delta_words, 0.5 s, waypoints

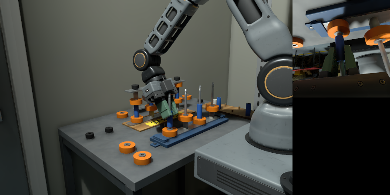R 65 232 714, 35 84 -42, 77 0 64, 17. Base. Camera 1182, -1 25 97, 100 3 0

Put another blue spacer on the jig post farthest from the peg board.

R down 7 tipaway 0 open 15 B500500500
